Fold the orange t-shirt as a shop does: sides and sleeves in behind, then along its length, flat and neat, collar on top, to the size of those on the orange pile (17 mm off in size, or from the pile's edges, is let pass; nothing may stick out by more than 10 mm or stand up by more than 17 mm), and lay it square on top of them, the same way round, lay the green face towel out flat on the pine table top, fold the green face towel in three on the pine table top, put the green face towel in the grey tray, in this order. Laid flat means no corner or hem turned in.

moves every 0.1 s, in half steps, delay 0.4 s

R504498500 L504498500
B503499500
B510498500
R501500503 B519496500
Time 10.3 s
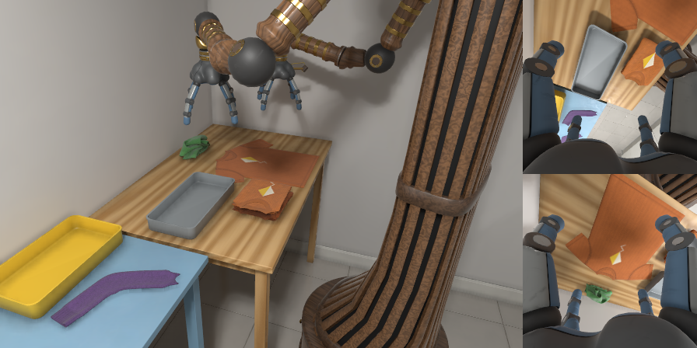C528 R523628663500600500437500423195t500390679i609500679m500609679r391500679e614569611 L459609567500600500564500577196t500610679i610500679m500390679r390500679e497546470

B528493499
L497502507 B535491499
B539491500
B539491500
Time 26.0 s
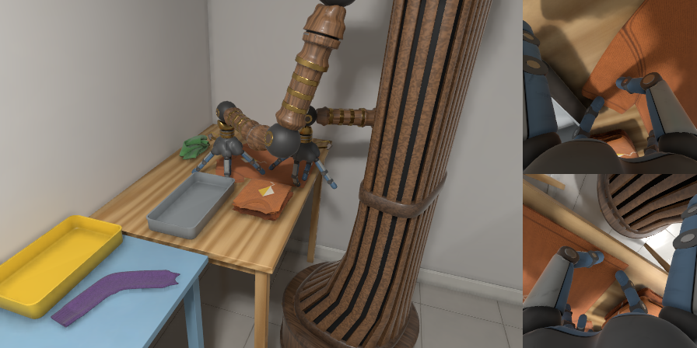C528 R546692597500600500448500415039t500471679i644500659m500530679r354500657e650614600 L469692605500600500499500600039t500529679i643500660m500471678r354500657e519612514

hold
Rm500501501
hold
Rt500498501
Rt500502500i502500498m500497499 Li503500497m500500501
Rt500508497i499500501m500488495r504500503 Lt500493497i501500499m500510496r503500503
Rt500514493i495500504m500480490r507500505 Lt500486494i497500502m500519491r507500506
Rt500513493i492500507m500481490r508500506 Lt500483492i494500505m500523488r507500506
Rt500506498i491500507m500491496r508500506 L501500498t500490495i493500506m500514492r508500506
R503502499t500499502i492500506m500501502r507500505 L501500498t500498500i494500504m500503500r508500506
R503504499t500496504i492500506m500507505r508500505 L503502499t500504503i495500503m500494505r508500506
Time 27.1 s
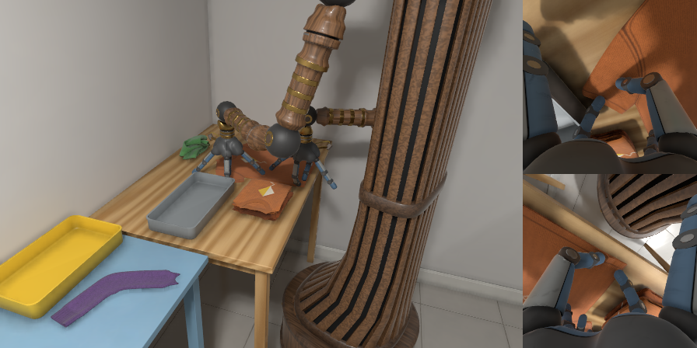C528 R546692597500600500448500415032t500474678i644500660m500526677r355500658e650614600 L469692605500600500499500600036t500528678i643500661m500473678r354500658e519612514

R503504499t500496503i493500504m500507505r508500505 L503504499t500506504i495500503m500491506r508500505
R503506499t500496503i497500502m500505504 L502504501t500504503i493500504m500493505r508500505
Ri502500499m500504503 L502504501t500502504i495500503m500496505
Rt500496504i502500498m500504503 Li498500501m500497504r503500502
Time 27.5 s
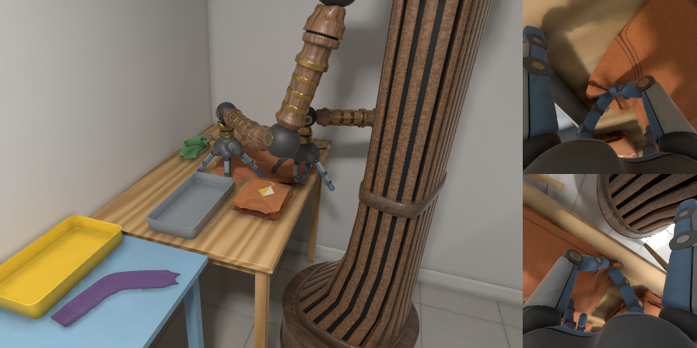C528 R546693597500600500448500415006t500484673i634500667m500510670r365500665e650614600 L469693605500600500499500600002t500514671i633500668m500493668r364500666e519612514

Rt500495504i505500496m500505503r497500499 Li502500498r499500499
Ri505500496 Lt500505503i504500497m500496503r496500497
R502506501t500493504i510500493m500507504r493500496 L503506499t500508504i511500493m500493504r489500493
Rt500491504i512500491m500508504r488500492 L503504499t500511504i516500489m500489504r484500489
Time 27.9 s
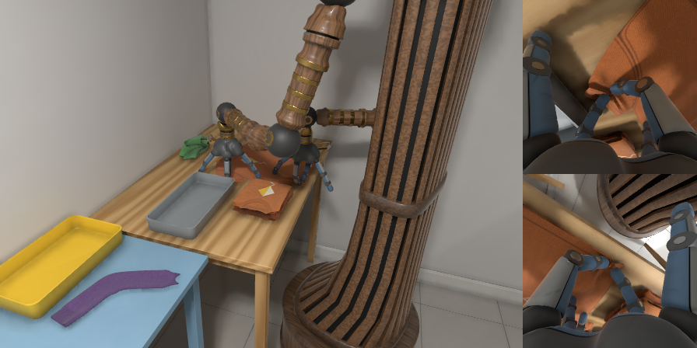C528 R546693597500600500448500415012t500484674i630500671m500515674r372500670e650614600 L469693605500600500499500600010t500515674i626500672m500486674r373500672e519612515

Rt500491504i510500491m500509504r487500491 Lt500511504i515500489m500488504r485500488
R504506500t500490504m500510504r490500492 Lt500511504i510500492m500488504
R504506500t500489505i503500497m500511505 Lt500511504m500489504r496500496
R504506500t500496503i503500497m500503502 L503504499t500504503i501500499m500497502
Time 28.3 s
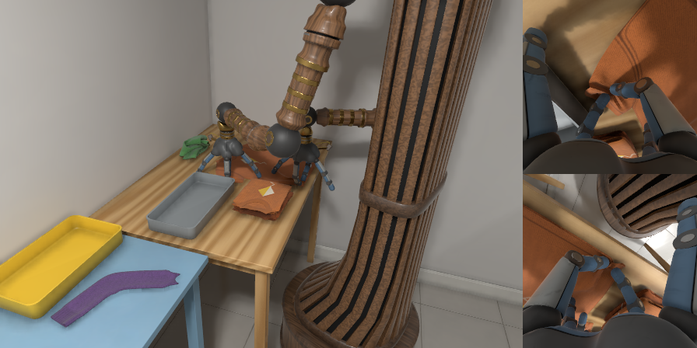C528 R546693597500600500448500415013t500484675i635500666m500516675r368500668e650614600 L469693605500600500499500600008t500514675i630500669m500487675r369500669e519612515

R503506499t500502500i502500498m500495498r501500500 Lt500497500i498500502m500506498r498500498
R503506499t500507497i498500502m500488494r504500503 Lt500490496i494500505m500516492r501500501
Rt500509495i495500504m500486492r507500506 Lt500487493i492500507m500521488r505500504
Rt500512493i494500505m500482489r505500504 L501502498t500487492i492500506m500520487r506500505
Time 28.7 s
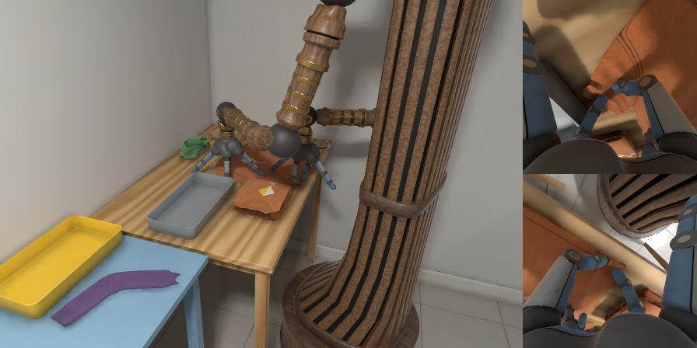C528 R546692597500600500448500415021t500479676i642500661m500520677r356500660e650614600 L469692605500600500499500600023t500521676i646500658m500479676r359500662e519612515

Rt500510494i493500505m500486491r504500503 Lt500492495i492500506m500512493r507500505
Rt500507496i494500504m500489493r504500503 L503500499t500493497i492500506m500509495r507500505
R503502499i496500503m500489494r504500503 L503502499t500494497i492500505m500508496r506500504
R502506501t500507497m500490495r503500502 L503504499t500494498i493500505m500505498r505500503
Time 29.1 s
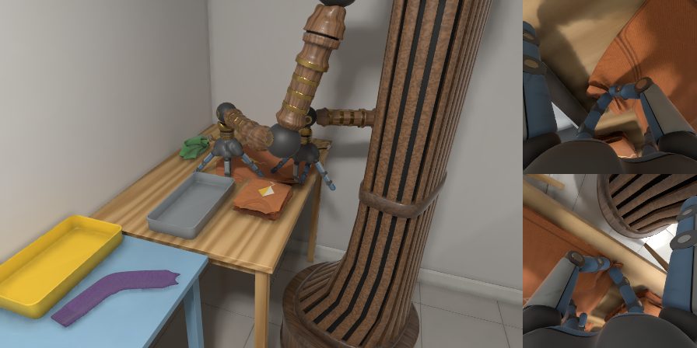C528 R546693597500600500448500415002t500487673i638500665m500509671r365500667e650614600 L469693605500600500500500600000t500511672i639500663m500494669r363500665e519613515

R502506501t500506497i502500499m500492496 Lt500496499m500502501r504500502
Rt500504499m500495498r502500501 Lt500499501i496500502m500498503r504500502
Rt500501501m500499501 Lt500502502i501500499m500496503r505500503
Rt500505498m500493497r502500501 Li504500497m500496503r502500501
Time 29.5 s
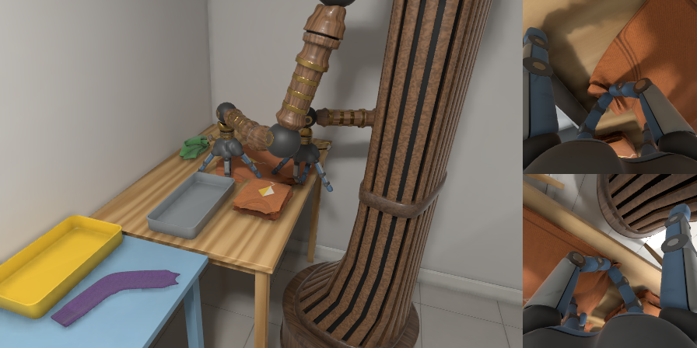C528 R546693597500600500448500415000t500488673i628500672m500507670r369500670e650614600 L469693605500600500499500600000t500512674i629500671m500494670r370500671e519613515

Rt500506497m500491495r503500502 Lt500505503i512500492m500494504r491500494
Rt500512492m500481487r503500502 Lt500507505i518500486m500490506r478500484
R503506499t500514491m500479485 L501504498t500501502i512500491m500500501r483500488
R503504499t500515491m500477484 Lt500495498i502500498m500509494r497500498
